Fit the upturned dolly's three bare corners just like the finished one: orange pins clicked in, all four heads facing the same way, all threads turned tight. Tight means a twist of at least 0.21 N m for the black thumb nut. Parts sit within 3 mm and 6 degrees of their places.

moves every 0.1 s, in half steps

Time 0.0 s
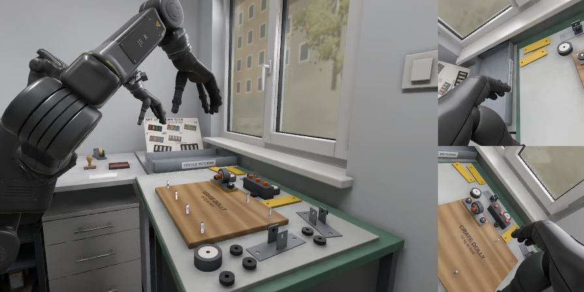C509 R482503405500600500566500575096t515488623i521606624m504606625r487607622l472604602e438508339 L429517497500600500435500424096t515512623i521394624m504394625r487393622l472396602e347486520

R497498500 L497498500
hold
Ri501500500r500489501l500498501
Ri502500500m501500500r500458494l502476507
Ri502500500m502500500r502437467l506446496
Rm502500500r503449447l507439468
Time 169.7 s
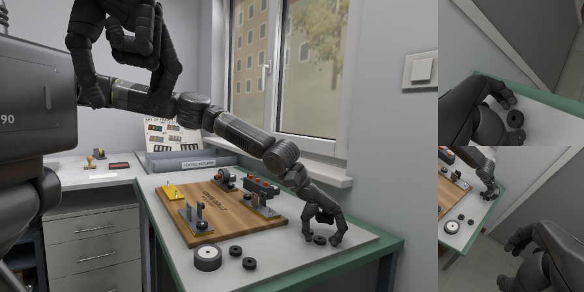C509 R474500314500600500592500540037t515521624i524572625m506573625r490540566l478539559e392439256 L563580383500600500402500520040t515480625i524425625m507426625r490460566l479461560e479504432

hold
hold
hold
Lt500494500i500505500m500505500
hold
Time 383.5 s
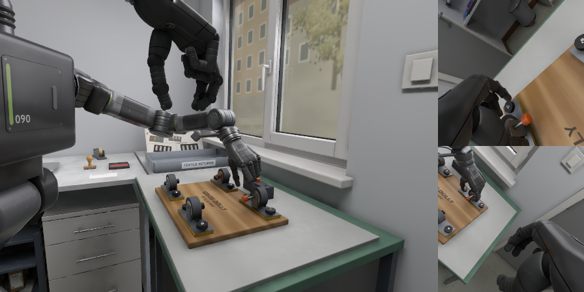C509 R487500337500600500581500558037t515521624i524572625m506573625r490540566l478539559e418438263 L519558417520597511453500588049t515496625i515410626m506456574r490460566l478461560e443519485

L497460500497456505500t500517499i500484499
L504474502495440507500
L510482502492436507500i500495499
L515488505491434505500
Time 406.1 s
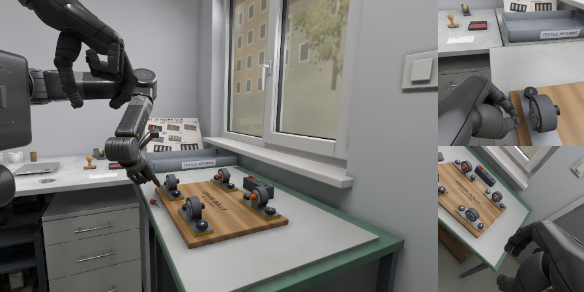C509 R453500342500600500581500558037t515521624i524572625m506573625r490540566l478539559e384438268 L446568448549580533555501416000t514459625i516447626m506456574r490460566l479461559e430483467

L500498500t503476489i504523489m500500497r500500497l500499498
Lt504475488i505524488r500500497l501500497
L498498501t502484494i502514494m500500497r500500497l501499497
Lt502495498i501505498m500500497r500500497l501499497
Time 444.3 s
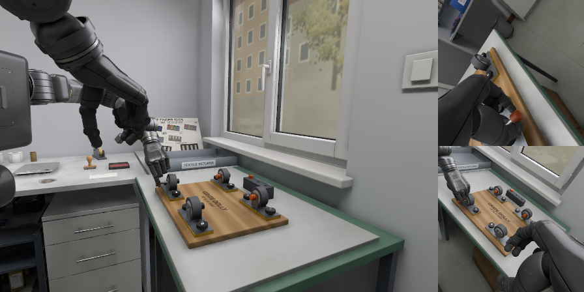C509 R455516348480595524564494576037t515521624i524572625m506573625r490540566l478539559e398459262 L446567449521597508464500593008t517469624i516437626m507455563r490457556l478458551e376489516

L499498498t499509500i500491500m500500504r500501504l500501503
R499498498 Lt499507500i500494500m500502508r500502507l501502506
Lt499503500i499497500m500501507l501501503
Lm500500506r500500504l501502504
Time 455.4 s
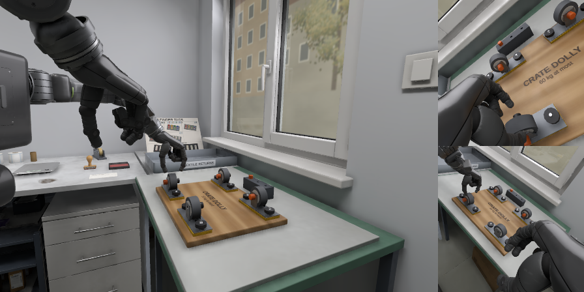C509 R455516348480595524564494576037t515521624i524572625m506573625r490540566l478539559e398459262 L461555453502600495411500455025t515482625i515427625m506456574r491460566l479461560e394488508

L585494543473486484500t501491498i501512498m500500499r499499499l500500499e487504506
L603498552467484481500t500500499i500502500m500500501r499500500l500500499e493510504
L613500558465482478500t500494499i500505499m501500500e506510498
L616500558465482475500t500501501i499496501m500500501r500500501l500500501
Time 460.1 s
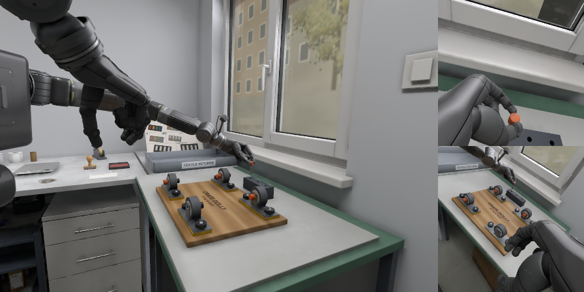C509 R455516348480595524564494576037t515521624i524572625m506573625r490540566l478539559e398459262 L532554484555565447430501428006t515469624i516441625m507455563r490458556l478459551e414500491

L496454495511516509500i501506498
L489464481512522511500t500494498i500507498r500499500
L475474458515528514500i500507498m500500501
L457484432522536516500
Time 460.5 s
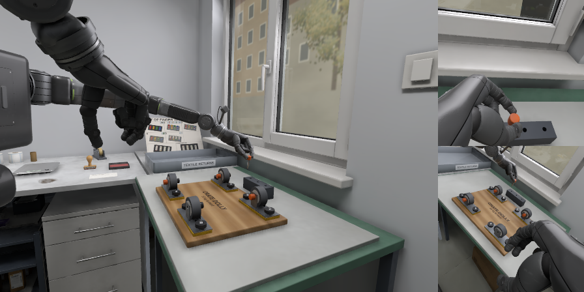C509 R455516348480595524564494577037t515521624i524572625m506573625r490540566l478539559e398459262 L529548478540574446419500441006t514469624i516441625m507455563r490457556l478458551e413495493

L441490411530544519500t501493499i501508498
L431492393538552520500t501491498i502509497
L426494387541554517500t501489497i502511496m500500499e500460503
L425496382541556514500t501487496i502512495e506462495
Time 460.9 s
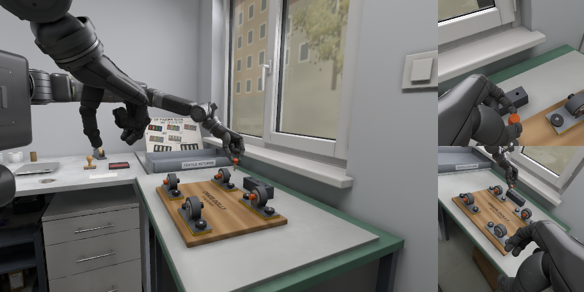C509 R455516348480595524564494577037t515521624i524572625m506573625r490540566l478539559e398459262 L514548457513590459404501473006t514469624i516442625m507455563r490457556l478458551e411488496

L425496382543556510500t502485496i502513495e511462488
L424494381545556506500t502484495i502515494e514464483
L422496385544554502500e517464477
L421498384543554497500
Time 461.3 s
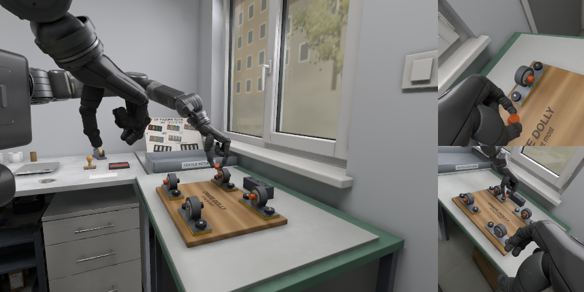C509 R455515348480595524564494577037t515521624i524572625m506573625r490540566l478539559e398459262 L497547434499599488401501513005t514469624i516442624m507455563r490457556l478458551e413480493

L422498385542554493500
L421502386541554489500
L418498383541556483500e537470447
L418500386538554480500e538468440
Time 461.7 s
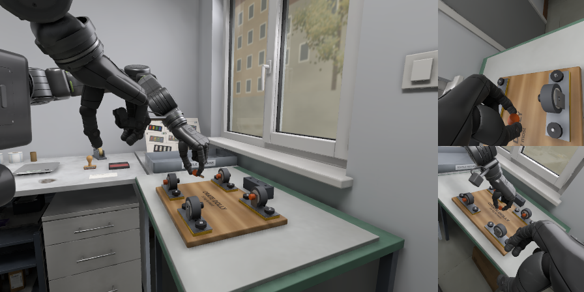C509 R455516348480595524564494576037t515521624i524572625m506573625r490540566l478539559e398459262 L481548412511598517414501550005t514469624i516442624m507455563r490457556l478458551e419475484

L417500389537554479500
L428508404530548477500
L440528425524542479500t501487496i502513495
L455554451520538480500t501492498i501508498
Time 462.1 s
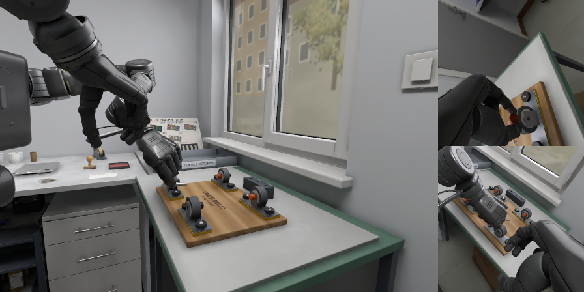C509 R455516348480595524564494576037t515521624i524572625m506573625r490540566l478539559e398459262 L468551394534589530435500576005t514469624i516442624m507455563r490457556l478458551e427473471

L475576477517538477500t501494499i501506499e520550475
L486584493514536477500i501507498e514560485
L492570499511530480500t501493498e508554493
L494546502507520486500t501493498m500500501
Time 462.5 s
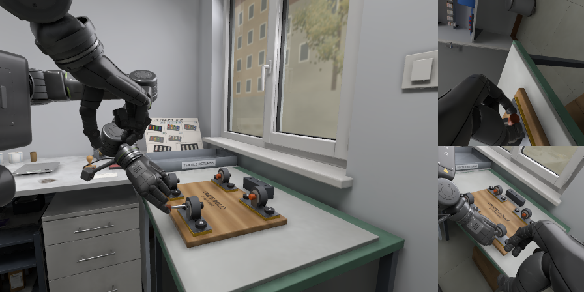C509 R455516348480595524564494576037t515521624i524572625m506573625r490540566l478539559e398459262 L466567392554580528454500589006t514470624i516442625m507455563r490457556l478458551e430484467

hold
hold
hold
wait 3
L500498503
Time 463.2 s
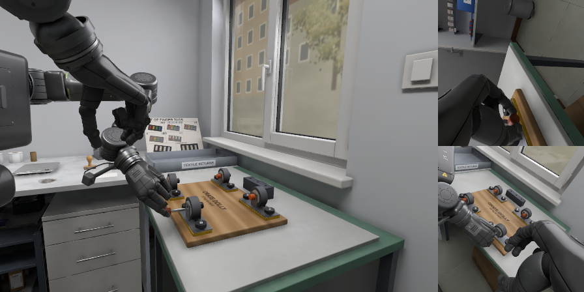C509 R455516348480595524564494576037t515521624i524572625m506573625r490540566l478539559e398459262 L466568392555579527456500590006t514470624i516442625m507455563r490457556l478458551e430486467

hold
hold
hold
L497496505
L497496508
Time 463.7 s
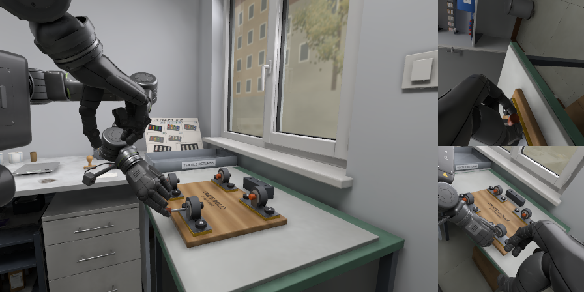C509 R455516348480595524564494576037t515521624i524572625m506573625r490540566l478539559e398459262 L466568392555579527456500590006t514470624i516442625m507455563r490457556l478458551e430486467

L498496507
L501498504
L504498505
L507498505
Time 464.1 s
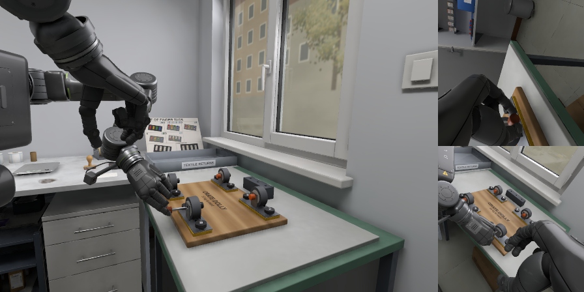C509 R455516348480595524564494576037t515521624i524572625m506573625r490540566l478539559e398459262 L466568393555579527456500590006t514470624i516442625m507455563r490457556l478458551e430486468

L507498505
L504498505
hold
hold
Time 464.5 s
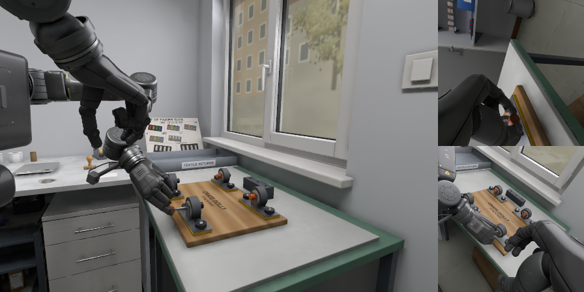C509 R455516348480595524564494576037t515521624i524572625m506573625r490540566l478539559e398459262 L468568393555579527456500590006t514470624i516442625m507455563r490457556l478458551e429485469

L498498501
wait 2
L501498502
L505498503
L505498503
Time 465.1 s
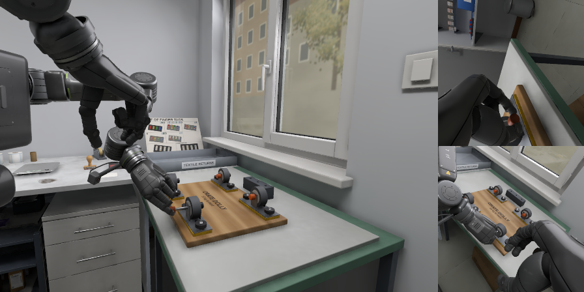C509 R455516348480595524564494576037t515521624i524572625m506573625r490540566l478539559e398459262 L468568394555579527456500590006t514470624i516442625m507455563r490457556l478458551e429485469

L504498505499500498500
L502498506492500494500
L501498507484500490500t500494499l501500501
L502498509477500488500t499493498i501508497
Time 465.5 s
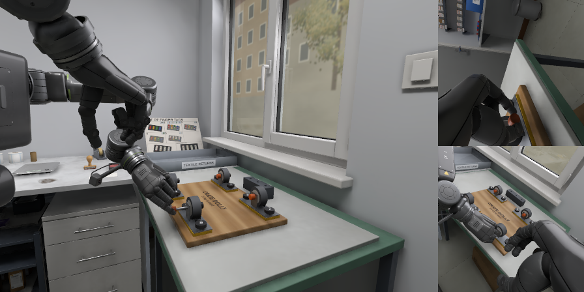C509 R455516348480595524564494576037t515521624i524572625m506573625r490540566l478539559e398459262 L469568394558578521456508590007t514470624i516442625m507455563r490457556l478458551e428489472

L505498509479500491500t500491498i502510497
L505498503508500503500t500488497i502511496e510478481
L506496498538500517500t501490498i502509497m500500499l500500499
L505494493544500520500t501492498i501507497e533430424
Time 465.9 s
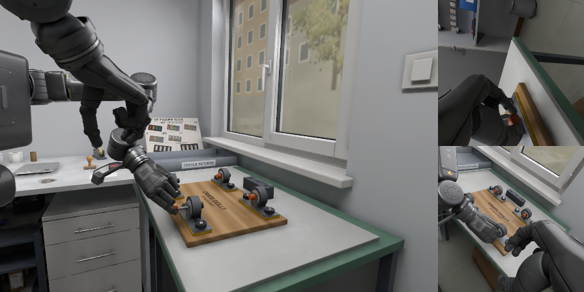C509 R455516348480595524564494576037t515521624i524572625m506573625r490540566l478539559e398459262 L470568394555578529456497590006t515470624i517443625m507455563r490457556l478458551e429486470

L503496497531498515500t500491498i501509497e516470457
L501498504501498502500t500489497i501511496
L501498510478500490500t500490498i501509497
L499500511478500490500t500489497i502511496
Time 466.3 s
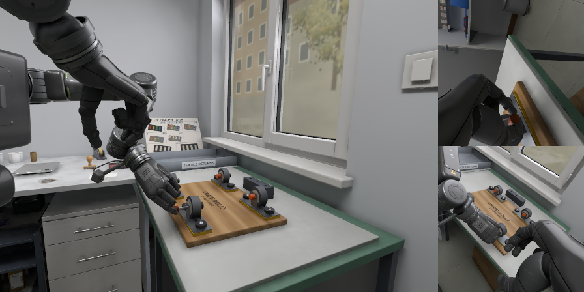C509 R455516348480595524564494576037t515521624i524572625m506573625r490540566l478539559e398459262 L470568395554579529456498590006t515470624i516442625m507455562r490457556l478458551e429486469

L501498507t500487496i502512495
Lt500486496i502515494
Lt500485495i502516493
hold
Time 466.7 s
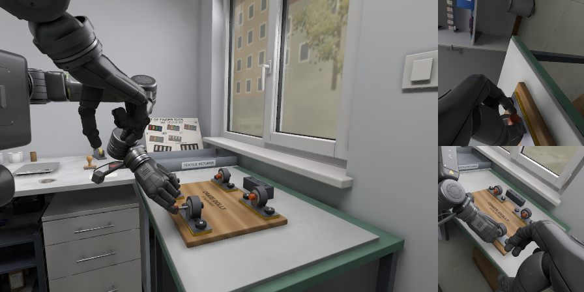C509 R455516348480595524564494576037t515521624i524572625m506573625r490540566l478539559e398459262 L470568395555579528456500590005t515469624i516443624m507455562r490457556l478458551e429488471

hold
L502500506485500492500i503515494
L501500507480500489500
L502500506504500502500
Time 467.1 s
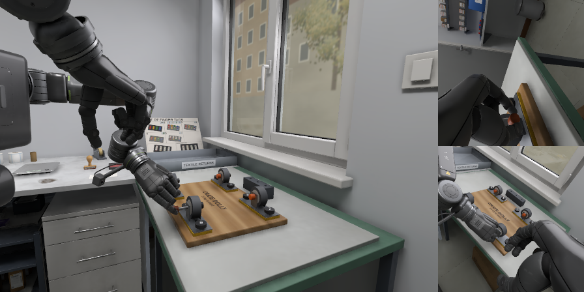C509 R455516348480595524564494576037t515521624i524572625m506573625r490540566l478539559e398459262 L470568395558579521456508589005t514469624i517443624m507455562r490457556l478458551e426492475

L504498499534500515500e532434433
L504496499525500510500
L503496503496500498500
L501498507486500493500
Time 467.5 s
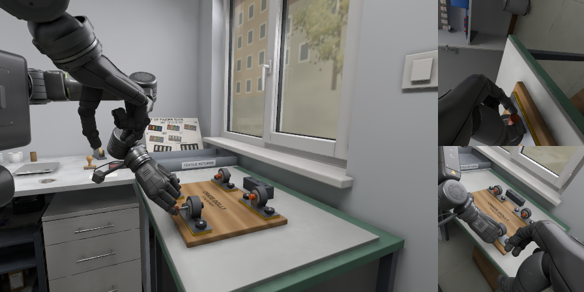C509 R455516347480595524564494576037t515521624i524572625m506573625r490540566l478539559e398459262 L471568394554579529456497590005t515469624i517443624m507455562r490457556l478458551e429485469

hold
L501498504497500497500
L503498503
hold
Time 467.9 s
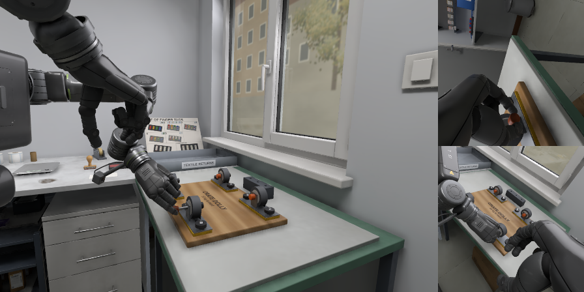C509 R455516348480595524564494576037t515521624i524572625m506573625r490540566l478539559e398459262 L471568395555579527456500590005t515469624i517443624m507455562r490457556l478458551e429487471

L501498504500500500500t500489497i501512495
L501498504t500496499i500504499
Lt500501500i500499500
Lt500501500i500499500
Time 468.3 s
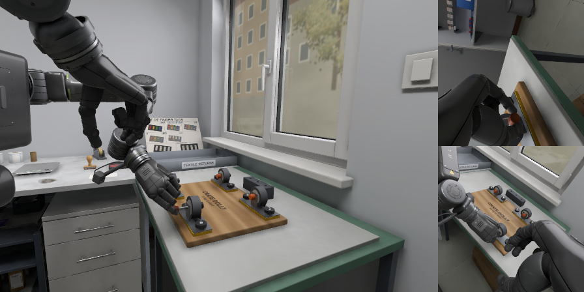C509 R455516348480595524564494576037t515521624i524572625m506573625r490540566l478539559e398459262 L471568395555579528456500590007t515470624i517441625m507455562r490457556l478458551e429487471

Lt500502500i500498500
Lt500502500i500498500
Lt500506500i500493500m500500502r500501501l500501501
Lt500507500i499489500m500501506r500500503
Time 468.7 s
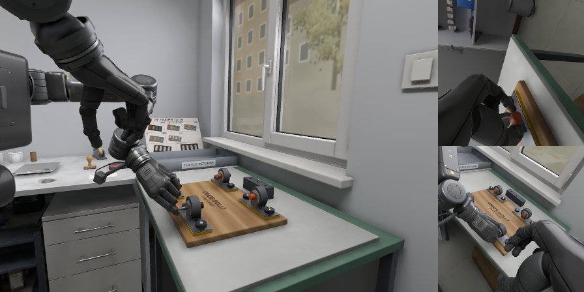C509 R455516348480595524564494577037t515521624i524572625m506573625r490540566l478539559e398459262 L471568395555579528456500590014t515474624i517436625m507456563r490458557l478459551e429487471

Lr500501504l501502505
Lm500500506r500503504l500501504
Lm500500506r500502506l500501503
Li499499500l501502503
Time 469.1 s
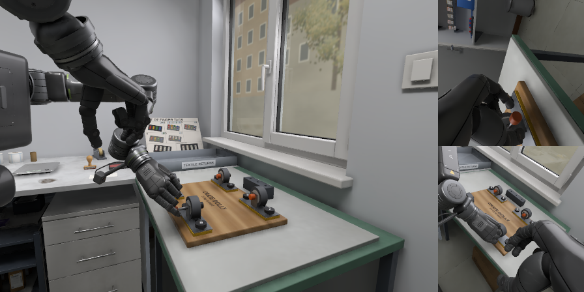C509 R455516348480595524564494576037t515521624i524572625m506573625r490540566l478539559e398459262 L471568395555579528456500590021t515478624i516429625m507456572r490460563l478461556e429487471

Lm499500503l501501503
L498498501r500500502
Lm500500501
R497498500499500498500 Lm500500501l500500501
R498498486495504497500 Ll500500501
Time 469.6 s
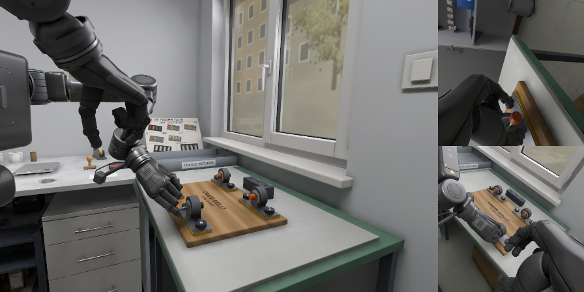C509 R455516347481595523564494576037t515521624i524572625m506573625r490540566l478539559e397459262 L471568395555579528456500590022t515479624i515428625m506457574r490460566l479461559e429487471

R497498469489510494500
R495496454487514490500
R494496447485516489500
R494498444484516490500
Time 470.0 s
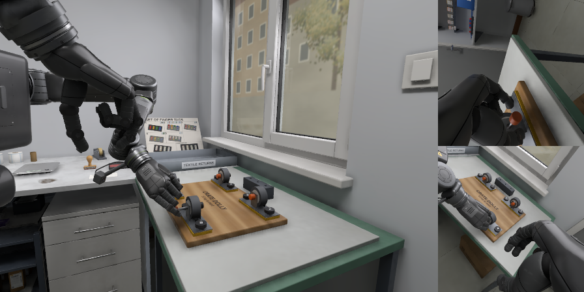C509 R455516337489598516572497570037t515521624i524572625m506573625r490540566l478539559e390457258 L471568395555579527456500590022t515479624i515428625m506457574r490460566l479461559e429487471

R494498444482516489500
R496498446482516489500
R497498447482516489500
R496498453484516490500
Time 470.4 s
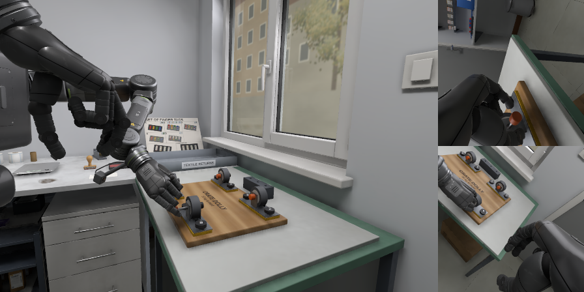C509 R455516325498600505579499561037t515521624i524572625m506573625r490540566l478539559e382456255 L471568395555579528456500590022t515479624i515428625m506457574r490460566l479461559e429487471

R497498463486512493500
R496498480492506497500
hold
R498498501
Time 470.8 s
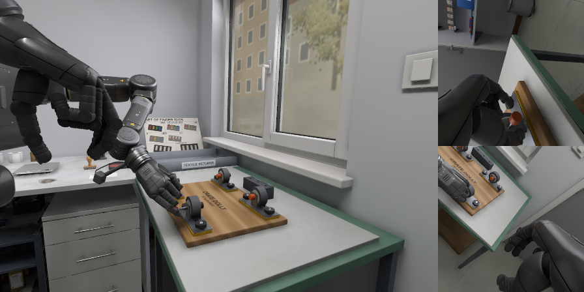C509 R454516321500600500582500558037t515521624i524572625m506573625r490540566l478539559e378456254 L471568395555579528456500590022t515479624i515428625m506457574r490460566l479461559e429487471

hold
L498496501t500504500i500496500
L494480500t500510500i500490500
L489462496500498500500t500515500i500485500
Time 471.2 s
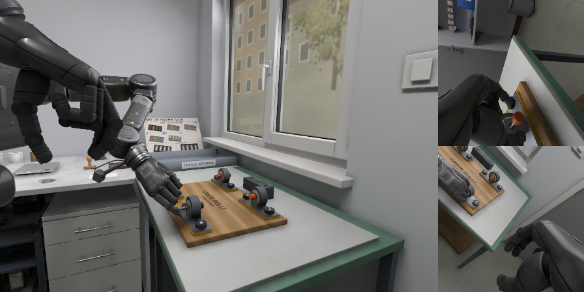C509 R455516321500600500582500558037t515521624i524572625m506573625r490540566l478539559e379456254 L471565395555579528456500590031t515485624i515421625m506456574r490460566l479461559e429486471

L488448495497492503500t500517500i500483500
L488446495495482507500t500518500i500483500e502458487
L495452497490462513500t500518499i500483499
L504464499486444520500i500489499
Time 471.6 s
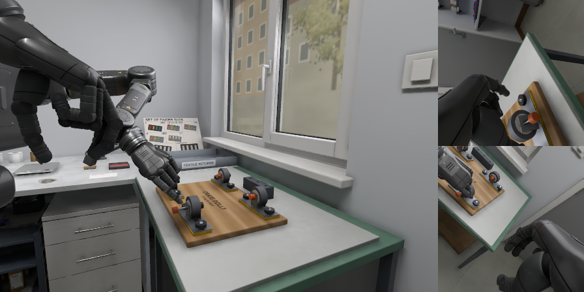C509 R454516321500600500581500558037t515521624i524572625m506573625r490540566l478539559e379456254 L469556394544584533439500580065t515507624i515398625m506456574r490460566l479461559e429479469

L514474504480434520500
L519478510479430518500e509502479
L523484514475430517500e507506481
L526488515474430512500e507510486
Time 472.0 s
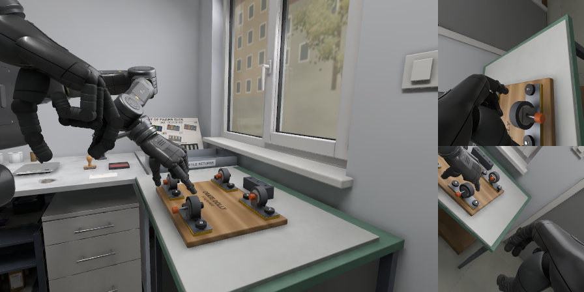C509 R455516321500600500581500558037t515521624i524572625m506573625r490540566l478539559e379455254 L472553395515593533409500541070t515511623i515396624m506456574r490460566l479461559e431479464

L524494516472430508500e506520489
L526494515471432504500e505520490
L524496516472432501500e503520495
L521498519470434499500e502522499
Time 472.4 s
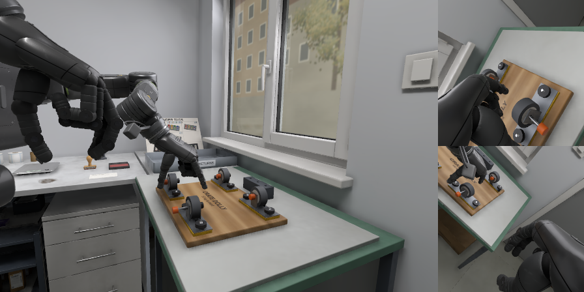C509 R455516321500600500581500558037t515521624i524572625m506573625r490540566l478539559e379456254 L477552398499599516400500492070t515511623i515396624m506456574r490460566l479461559e432484463

L517500517475442495500
L512504514480452496500
L505514506485462495500
L501522504490472495500
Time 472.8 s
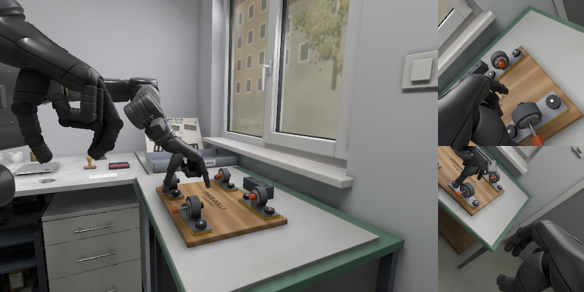C509 R454516321500600500581500558037t515521624i524572625m506573625r490540566l478539559e379456254 L479554399499600501408500460070t515511623i515396624m506456574r490460566l479461559e432488463

L498532504495486497500
L497536503
L497534503
L498528501e502510493
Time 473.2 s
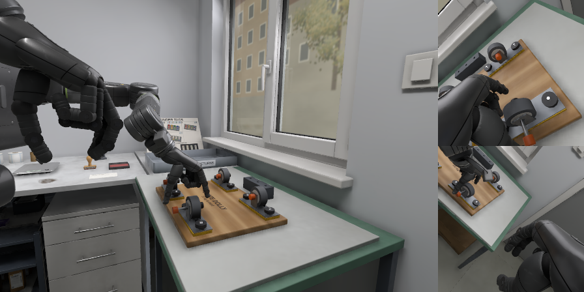C509 R454516321500600500581500558037t515521624i524572625m506573625r490540566l478539559e379456254 L479562399500600500410500457070t515511623i515396624m506456574r490460566l479461559e432493462

L498522501
L498518501
hold
L498502501
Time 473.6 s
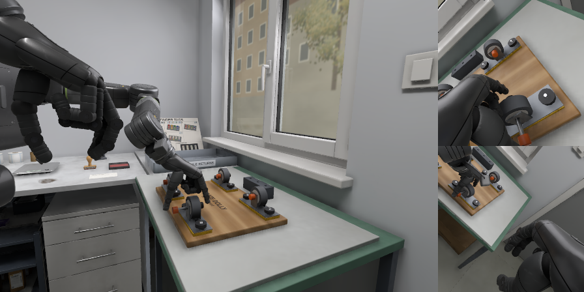C509 R454516321500600500581500558037t515521624i524572625m506573625r490540566l478539559e379456254 L479565399500600500410500457070t515511623i515396624m506456574r490460566l479461559e432495461

hold
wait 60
L498502504502498499500t500494501i500506501
L500504506t500488501i500512501
L500506506t500485501i500515501
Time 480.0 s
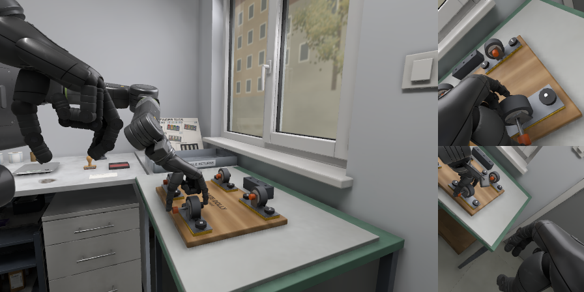C509 R454516321500600500581500558037t515521624i524572625m506573625r490540566l478539559e379456254 L480566400500600501410500456057t515503624i515405625m506456574r490460566l479461559e432495461

Lt500488500i500513500
Lt500495501i500505501
L500500503t501478501i501521501m500500498r500500498l500499499
Lt502458497i503541496m500500497r500500497l501499498
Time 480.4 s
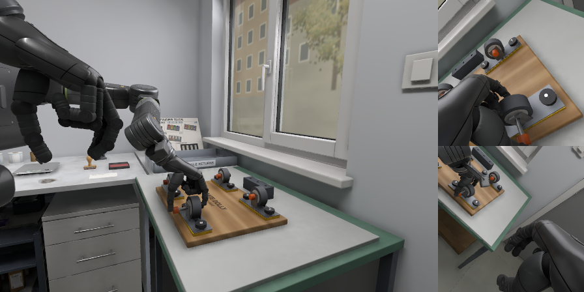C509 R454516321500600500581500558037t515521624i524572625m506573625r490540566l478539559e379456254 L480566400500600500410501456053t515501624i515408626m506456573r490460565l479461558e432496461

L501500504t504442489i505554487m500500497l501499497
L503500503i505554486m500500497r500500497
L503502503t503449486i505554483m500500497r500500497l500500498
L504502502m500500497r500500497l500500498
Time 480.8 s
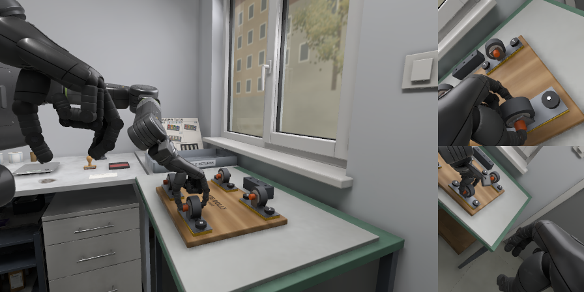C509 R455516321500600500581500558037t515521624i524572625m506573625r490540566l478539559e379456254 L481566401500600500410500455031t516481625i516415626m506456569r491460561l479460555e432496461

L500500500t502458483i505557477m500500497r500500497l500500498
L500500503t503464487i506548484m500500497l500499498
R497496503 L501498504t503467489i506545487m500500497r500499497l500499498
L502498506t502471491i505541489m500500497l500499498
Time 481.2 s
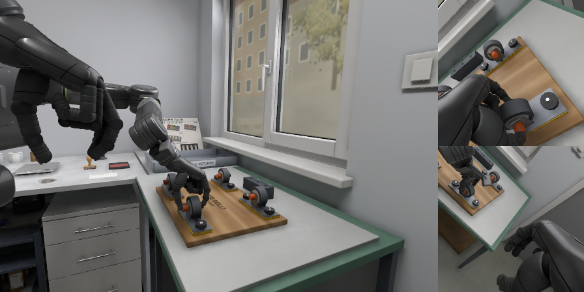C509 R455516321500600500582500558037t515521624i524572625m506573625r490540566l478539559e379456254 L482566400500600500410500456032t515483624i513417625m506456565r491459558l479459553e432496461

L502498506t502474494i506536492m500500497r499499498l500499498
Lt502476495i506532494m500499498r499499499
L498498504t501477496i504528495r499499499l500499499
Lt500478496i503525495r500498499
Li502525495
Lt500481497i502521496
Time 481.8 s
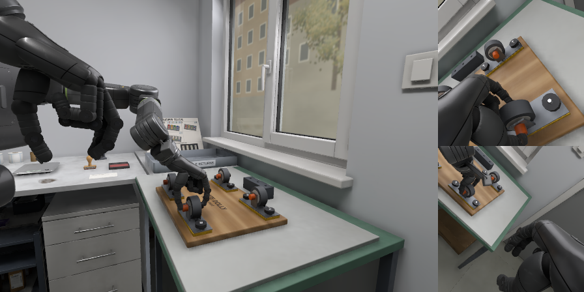C509 R455516321500600500581500558037t515521624i524572625m506573625r490540566l478539559e379456254 L482566401500600500410500456034t516486624i515419625m506455563r490457556l478458551e432496461

Lt500494500i501507500r500501500
L498496501t500501500i500499500
Lt500501500i500499500
Lt500501500i500498500
Lt500502500i500498500
L498494501t500506500i500495500m500500502r500501502l500501501
L498482501t500510500i500491500m500501506r500501504l500502503
L497466503t499507500i500494500m500500506r499499505l501502506
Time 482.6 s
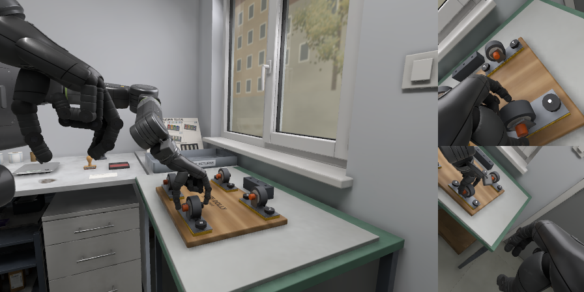C509 R455516321500600500581500558037t515521624i524572625m506573625r490540566l478539559e379456254 L482565401500600500410500456045t516494624i515412626m506456565r490459558l478459552e432495461

L498448504i500498500m500500506r500501506l500501504
L498432501t499500500m500500505r500501504e500460506
L498420501m500501504r500502503l500500502e500452503
L498414501m500501503r500500502e498454504
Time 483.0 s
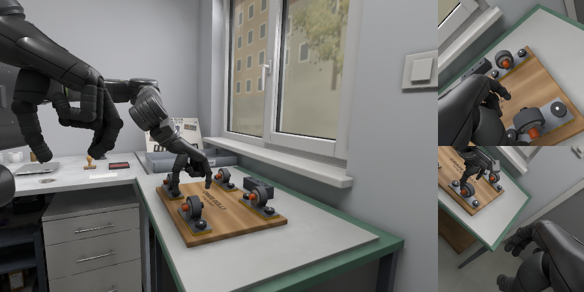C509 R454516321500600500581500558037t515521624i524572625m506573625r490540566l478539559e379456254 L482552401501600500410501456049t515497624i515410626m506456573r490460564l478460556e432488463

L497426503r500500502e497462505
L497446503m500500501l501500501
L498470501r500500501l501500501
hold
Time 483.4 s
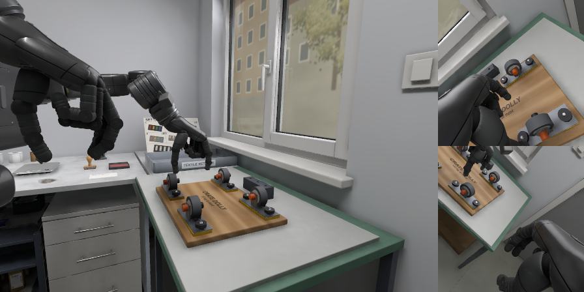C509 R454516321500600500581500558037t515521624i524572625m506573625r490540566l478539559e379456254 L482541401500600500410501456049t515497624i515410626m506457574r490460565l479460558e431482464

Ll500501501
hold
hold
hold
